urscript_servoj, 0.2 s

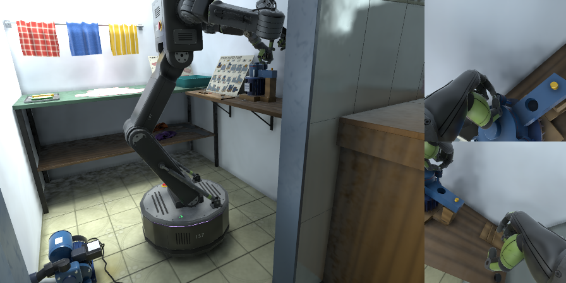R joints 63 50 -54 123 52 -89 52, 474 -184 1037, 0 0 -100, 99 13 0, 23, tips 17 21 106, 17 73 107, 6 44 74, -10 40 66, -21 39 60. L joints 90 27 -99 92 53 -68 74, 582 85 966, 0 2 -100, -100 -1 0, 0, tips 18 -37 105, 19 -57 107, 7 -44 68, -10 -40 60, -21 -40 55. Torso joints 457. Base. Camera -329 -1296 1027, 35 88 -32, 93 -38 -3
servoj([1.1011, 0.8813, -0.9381, 2.1421, 0.9112, -1.5591, 0.9075]) # right
rq_move(194) # right
set_thumb([0.017, 0.021, 0.106]) # right
set_index([0.017, 0.073, 0.107]) # right
set_middle([0.006, 0.044, 0.074]) # right
set_ring([-0.010, 0.040, 0.066]) # right
set_little([-0.021, 0.039, 0.060]) # right
servoj([1.5676, 0.4798, -1.7349, 1.5988, 0.9292, -1.1848, 1.2992]) # left
rq_move(255) # left
set_thumb([0.018, -0.037, 0.105]) # left
set_index([0.019, -0.057, 0.107]) # left
set_middle([0.007, -0.044, 0.068]) # left
set_ring([-0.010, -0.040, 0.060]) # left
set_little([-0.021, -0.040, 0.055]) # left
set_torso([0.457])
set_base([0.000, 0.000, 0.0000])

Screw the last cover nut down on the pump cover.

servoj([1.0978, 0.8832, -0.9392, 2.1441, 0.9092, -1.5569, 0.9084]) # right
rq_move(192) # right
set_thumb([0.017, 0.020, 0.106]) # right
set_index([0.017, 0.074, 0.108]) # right
servoj([1.5599, 0.5150, -1.7253, 1.6070, 0.9526, -1.0986, 1.1697]) # left
set_thumb([0.018, -0.035, 0.105]) # left
set_index([0.019, -0.059, 0.107]) # left
set_middle([0.007, -0.044, 0.070]) # left
set_ring([-0.010, -0.040, 0.061]) # left
set_base([0.000, 0.000, -0.0004])
